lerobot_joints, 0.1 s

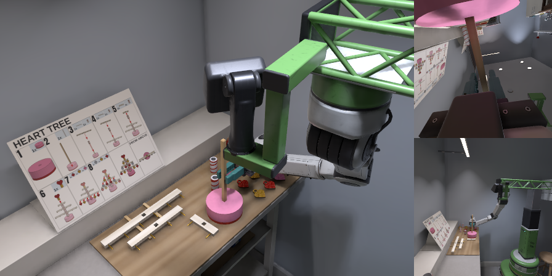R joints 95 45 -104 72 -42 90 -113, 688 -107 163, 14 99 1, -99 14 0, 26. Torso joints 502. Base. Camera 169 640 962, 50 -64 -58, -81 -59 -4
{"j1.pos": 94.9, "j2.pos": 44.5, "j3.pos": -104.2, "j4.pos": 72.1, "j5.pos": -42.3, "j6.pos": 89.9, "j7.pos": -112.5, "grip.pos": 28, "t1.pos": 502.5, "forward.pos": 0.0, "left.pos": 0.0, "turn_left.pos": 0.0}

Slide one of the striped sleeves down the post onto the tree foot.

{"j1.pos": 94.7, "j2.pos": 45.1, "j3.pos": -103.8, "j4.pos": 70.5, "j5.pos": -41.7, "j6.pos": 91.4, "j7.pos": -113.2, "grip.pos": 28, "t1.pos": 502.5, "forward.pos": 0.0, "left.pos": 0.0, "turn_left.pos": 0.0}
